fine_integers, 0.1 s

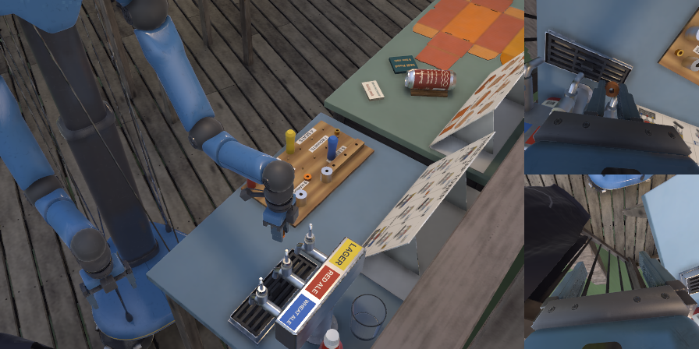R 478 -165 150, 0 0 -100, 0 100 0, 94. L 595 276 201, 3 -1 -100, -49 87 -2, 24. Base. Camera 1244 -154 1341, -56 33 -76, 54 84 -4
47783,-16455,15034,2,31415,-13,9400,59546,27627,20121,-7950,30094,-222,2394,0,0,0

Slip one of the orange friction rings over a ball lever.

47777,-16469,15029,1,31416,-1,9400,62930,24201,22684,-8124,30216,-113,2115,-2,1,0
